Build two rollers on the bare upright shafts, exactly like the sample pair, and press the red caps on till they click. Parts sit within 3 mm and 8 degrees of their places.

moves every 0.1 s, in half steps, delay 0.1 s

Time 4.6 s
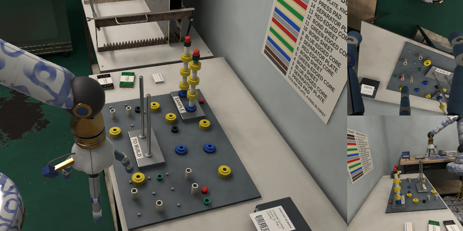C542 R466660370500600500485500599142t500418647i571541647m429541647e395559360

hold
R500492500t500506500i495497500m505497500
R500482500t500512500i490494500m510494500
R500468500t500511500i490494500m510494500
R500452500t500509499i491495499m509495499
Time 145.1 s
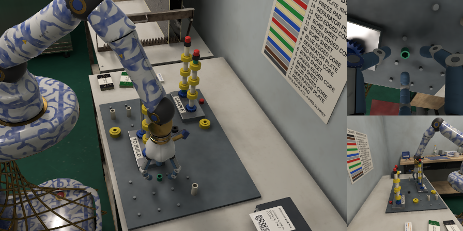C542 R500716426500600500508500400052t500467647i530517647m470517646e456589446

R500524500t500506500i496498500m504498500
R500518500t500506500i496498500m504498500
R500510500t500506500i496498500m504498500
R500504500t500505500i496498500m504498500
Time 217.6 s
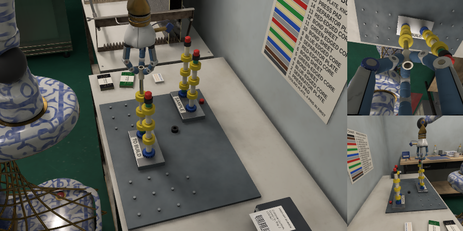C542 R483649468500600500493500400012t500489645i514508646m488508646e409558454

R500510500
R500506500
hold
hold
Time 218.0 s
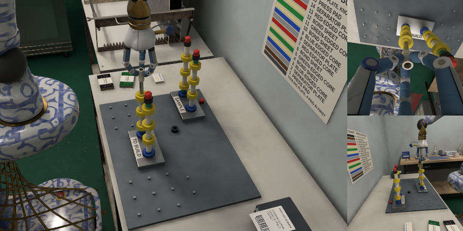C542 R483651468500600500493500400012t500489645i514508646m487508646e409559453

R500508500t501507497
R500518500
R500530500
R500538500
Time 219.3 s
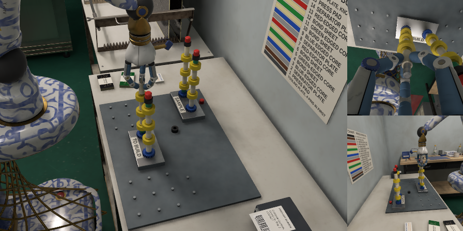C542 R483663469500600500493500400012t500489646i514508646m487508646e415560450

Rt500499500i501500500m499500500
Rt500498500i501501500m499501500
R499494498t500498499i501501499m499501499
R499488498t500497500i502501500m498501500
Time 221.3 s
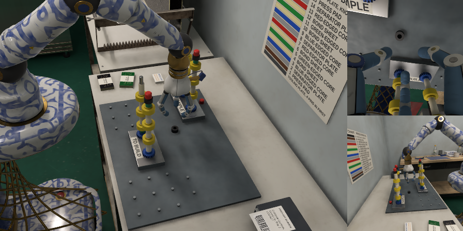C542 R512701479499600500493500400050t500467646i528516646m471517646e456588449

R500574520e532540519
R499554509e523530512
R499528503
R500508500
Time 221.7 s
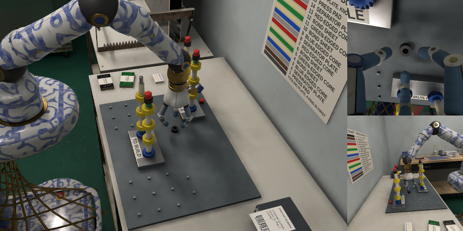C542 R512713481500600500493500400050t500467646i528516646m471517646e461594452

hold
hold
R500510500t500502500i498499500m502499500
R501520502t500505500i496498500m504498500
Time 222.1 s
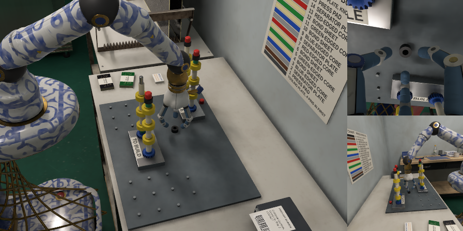C542 R512714481500600500493500400049t500467646i528516646m472517646e461595452

R501530502
R498532501t500505500i496498500m504498500
R499526498t500505500i496498500m504498500
R500518500t500505500i496498500m504498500
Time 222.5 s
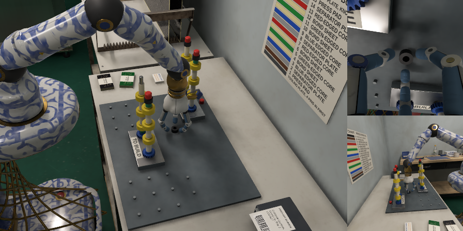C542 R512720482500600500493500400038t500474646i523514646m476514646e464599453

R500508500t500505500i496498500m504498500
Rt500505500i496498500m504497500
Rt500505500i496498500
Rt500505500i496497500m504497500
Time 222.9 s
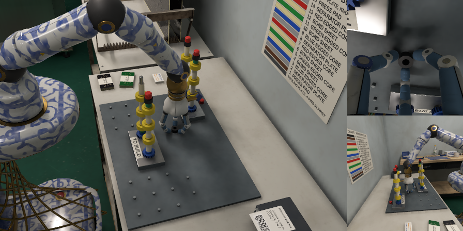C542 R512721482500600500493500400026t500480646i519511646m481511646e464599453

Rt500505500i496497500m504498500
Rt500500501i501500500m504498500
Rt500502499i498498499m502499499
Rt500506497i492495496m507496497
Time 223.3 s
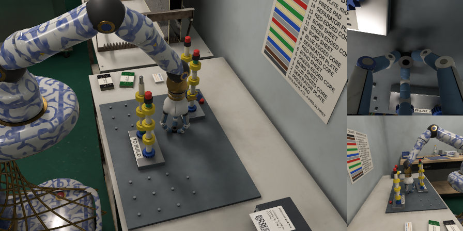C542 R512721482500600500493500400023t500482647i518511647m483510647e464599453

Rt500509496i489493495m509495495
hold
R500496500m508495496
R500478500
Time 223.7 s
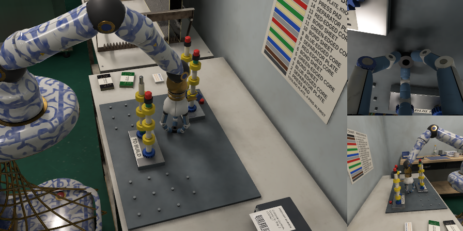C542 R512721482500600500493500400020t500484646i517510646m484510646e464599453

R499454498i490495495
R497426493e471456484
R495408487e460446478
R491398484e455444480
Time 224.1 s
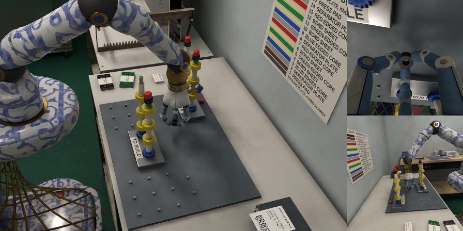C542 R511707480501600500493500400020t500484646i517510646m484509646e458590450

R489396485t500509496i489493495m510494495e451444482
R488396483t500510495i487492494m511493494e448448485
R488396481i487492493m512493494e448452490
R484396483e447454492
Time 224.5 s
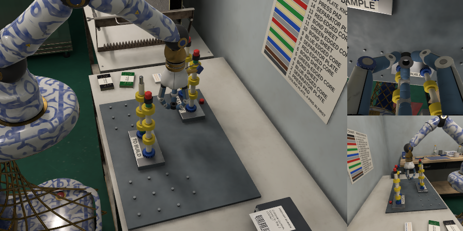C542 R509684476501600500493500400020t500484646i516510646m484509646e446578447

R480398484t500510495e446456495
R474400485e441458499
R470400485e438460502
R461404484e431462506
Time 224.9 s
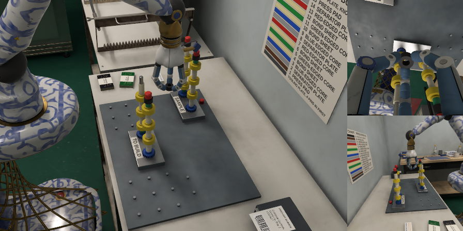C542 R503662473501600500494500400020t500484646i516510646m484509646e432568447

R452410484
R441424484
R435444484
R440476486
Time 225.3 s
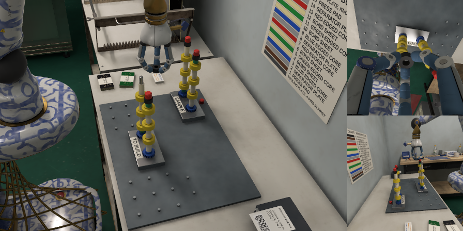C542 R491646470501600500493500400020t500484646i516510646m484509646e415560451

R452504490
R471522493t500508496i489493494m509493495
R488528497t500507497i491494496m507495496
R497520499
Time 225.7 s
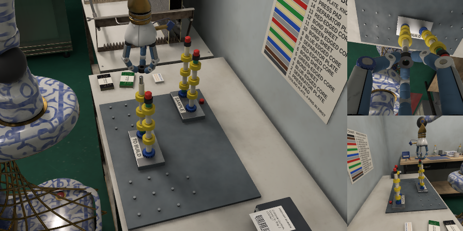C542 R484649468500600500493500400020t500484646i516510646m484509646e409558453

R500506500
hold
hold
R500500500
R499504498
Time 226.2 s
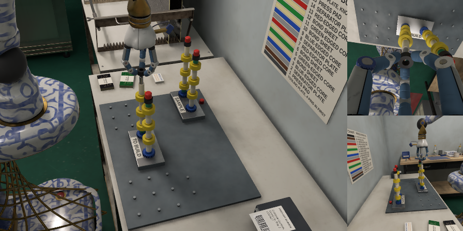C542 R484650468500600500493500400020t500483646i516510646m484509646e409559453

R499508498
R499510498
R500510500
R500510500
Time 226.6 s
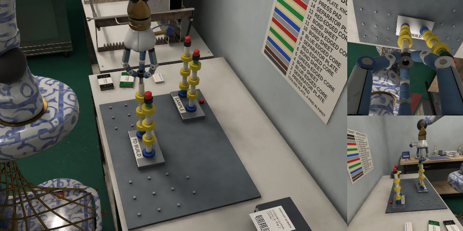C542 R483652468500600500493500400020t500483646i516510646m484509646e410559453

R500510500
R500510500
R500510500
R500510500
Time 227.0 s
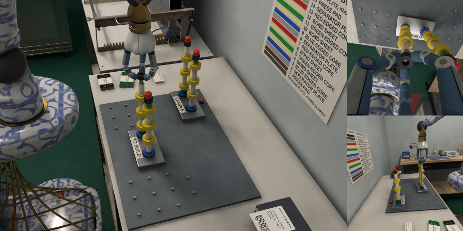C542 R483654468500600500493500400020t500483646i516510646m484509646e411559452

R500510500
R500510500
R500510500
R500510500
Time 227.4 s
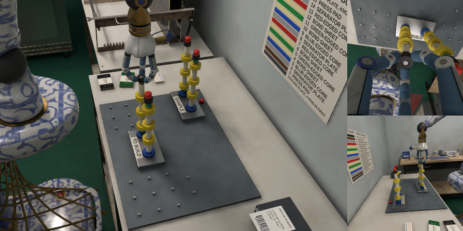C542 R483656468500600500493500400020t500483646i516510646m484509646e412559452

R500508500
R500504500i492493496m508496497
R500502500
hold
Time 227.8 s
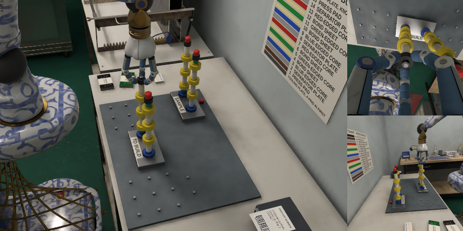C542 R483658468500600500493500400020t500483646i517509646m484509646e412559452

hold
Rt500506498i493495497m505496498
R500502500t500502499i498498499m502499499
Rt500499500i501500500m499500500
R500500500t500499500i501501500m499501500
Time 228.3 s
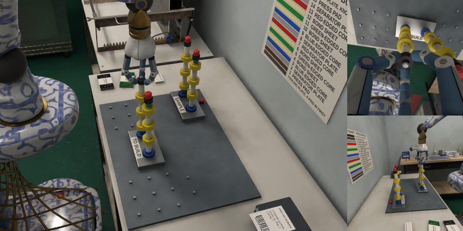C542 R483658468500600500493500400021t500483647i517510647m483510646e412559452

R502492499t500498500i501501500m498501500
R503482501500498500500t500498500i502501500m498501500
R508468503501494497500t500493500i505503500m495503500
R514454507502488495500t500492500i505503500m494504500
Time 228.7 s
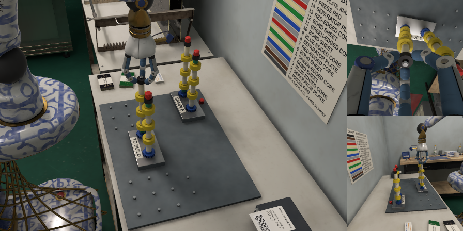C542 R484655468500600500495500400027t500480647i519511647m481511646e411559452

R529444516503478492500m495503500
R545440529503470492500m498501500
R557450543501466493500i501501500
R567464554501466493500e558518482
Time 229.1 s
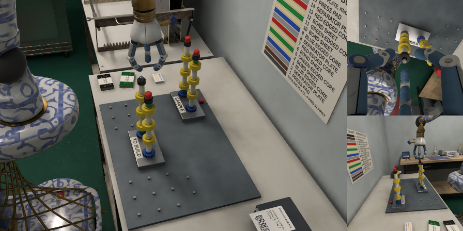C542 R492643473505600503513502401039t500473647i524514647m476514646e414560452

R573478565499466494500e575526481
R575486568499466494500
R575494575499466494500
R573500575498466496500
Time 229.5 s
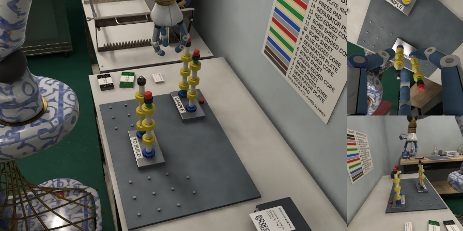C542 R507638487508600504538501407039t500473647i524514647m476514646e432567451

R571506574498468496500
R566512574498472496500
R562518574498474494500
R558526575499476494500
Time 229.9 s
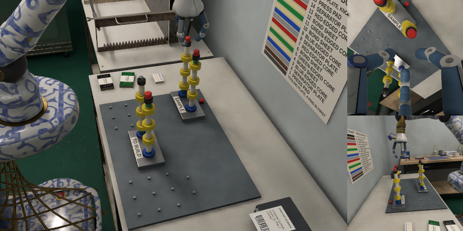C542 R522640503509599505558499418039t500473647i524514647m476514646e449580459

R555538572500478496500
R552552567498482496500
R552570556498486496500
R548584542498488496500
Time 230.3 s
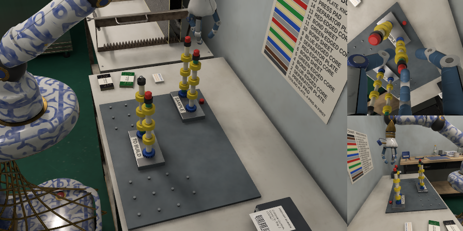C542 R534649518510599505570497428039t500473647i524514647m476514646e461596473

R541592526499492498500
R533592512500496500500
R524578505
R515558500
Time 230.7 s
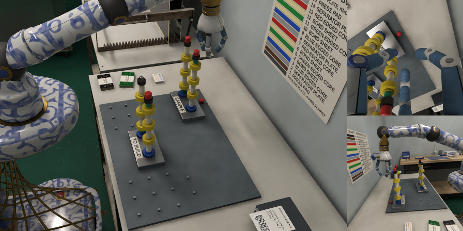C542 R543669523509599505573497432039t500473647i524514647m476514646e467610479

R506530499499498498500
R502508499
R501500502500500500500
hold
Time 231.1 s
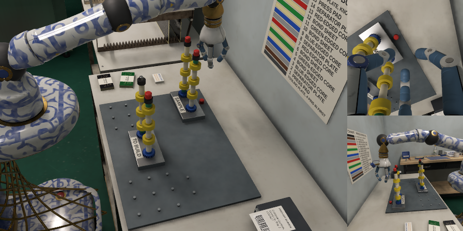C542 R544674523510599505574496433039t500473647i524514647m476514646e467613480

R500500500
hold
R498508501
R493528505500498504500
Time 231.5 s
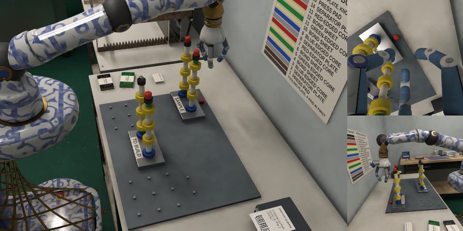C542 R544675523510599505574496432039t500473647i524514647m476514646e467613479

R488554507499498507500
R484578509498498510500e503530523
R483594507498498510500e501534532
R486596504499498507500e500532535
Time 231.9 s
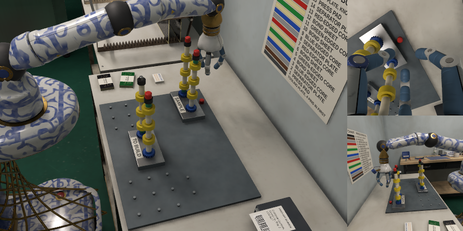C542 R541688525503600504575500433039t500473647i524514647m476514646e468619484

R490592498498500505500e497534529
R495578493499502503500e497532528
R499564494498502501500e494528522
R501544493498502496500e496516521
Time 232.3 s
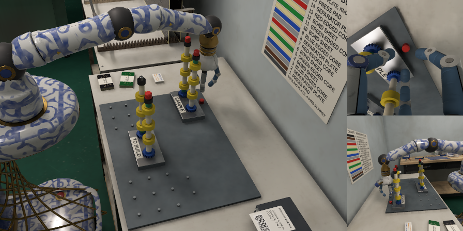C542 R539707524500600503574502433039t500473647i524514647m476514646e468627490

R504526494e497506512
hold
hold
hold
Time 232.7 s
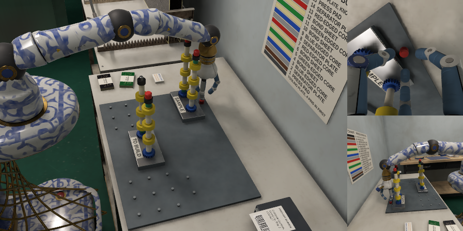C542 R540712523501600502574501432039t500473647i524514647m476514646e467627491

R500500500
Rt500502500i499499500
R499504498t500501500
R498510496501500502500t500505498i494497498m505497498
R498520496t500503500i497498500m503498500
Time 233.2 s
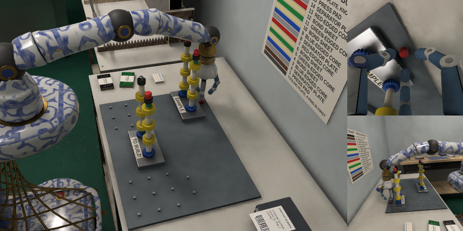C542 R540713523501600502574501432037t500474647i523513647m476514646e467628491

R499526498t500502499i498498499m502499499
R500526500t500499501i501500501m498501501
R500524500t500500501i499500500m500500501
R502518499t500504499i494497498m506497498
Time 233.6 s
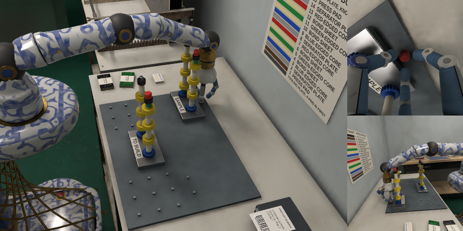C542 R540719523500600502574501432032t500476646i521512646m478513646e468632491

R502512499t500501500i499500500m502499500
R500508500
hold
hold
